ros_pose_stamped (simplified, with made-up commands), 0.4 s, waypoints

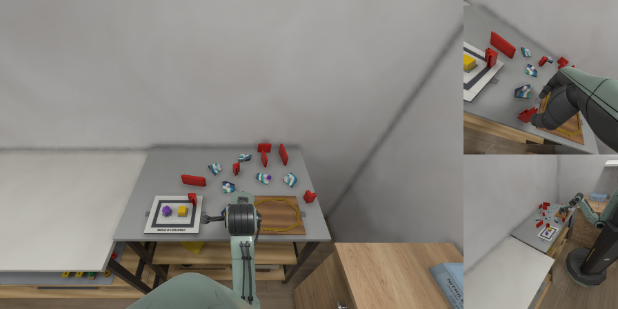R 288 349 102, -1 2 -100, 68 74 0, 27, tips 19 24 149, 20 88 150, 8 52 89, -14 48 80. Base. Head 56 45. Camera 76 67 778, 40 59 -71, 83 -56 0
pose: {position: {x: 0.2881, y: 0.3488, z: 0.1016}, orientation: {x: -0.364, y: -0.931, z: -0.006, w: 0.010}}
gripper: {position: 0.0272}
thumb: {thumb_x: 0.0192, thumb_y: 0.0240, thumb_z: 0.1487}
index: {index_x: 0.0196, index_y: 0.0882, index_z: 0.1503}
middle: {middle_x: 0.0078, middle_y: 0.0523, middle_z: 0.0894}
ring: {ring_x: -0.0137, ring_y: 0.0484, ring_z: 0.0796}
base: {forward: 0.0000, left: 0.0000, turn_left: 0.000}
head: {pan: 0.976, tilt: 0.786}

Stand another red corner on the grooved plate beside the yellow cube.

pose: {position: {x: 0.2925, y: 0.3383, z: 0.0916}, orientation: {x: -0.368, y: -0.930, z: 0.001, w: 0.002}}
thumb: {thumb_x: 0.0191, thumb_y: 0.0241, thumb_z: 0.1487}
index: {index_x: 0.0195, index_y: 0.0875, index_z: 0.1502}
middle: {middle_x: 0.0074, middle_y: 0.0526, middle_z: 0.0894}
ring: {ring_x: -0.0137, ring_y: 0.0484, ring_z: 0.0798}
